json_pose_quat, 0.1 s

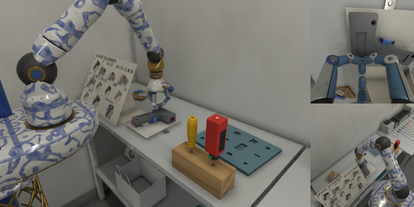R 514 -24 859, 0 1 -100, -89 46 1, 5, tips 0 -10 132, 9 4 132, -9 5 132. Base. Camera -73 -743 1303, 57 71 -42, 77 -64 -5
{"arm": {"position": [0.514, -0.024, 0.859], "rotation": [0.004, -0.519, 0.855, 0.006], "gripper": 0.005, "thumb": [0.000, -0.010, 0.132], "index": [0.009, 0.004, 0.132], "middle": [-0.009, 0.005, 0.132]}, "base": [0.000, 0.000, 0.000]}

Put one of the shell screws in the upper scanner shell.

{"arm": {"position": [0.515, -0.024, 0.854], "gripper": 0.000, "thumb": [0.000, -0.007, 0.130], "index": [0.005, 0.001, 0.129], "middle": [-0.005, 0.002, 0.128]}}
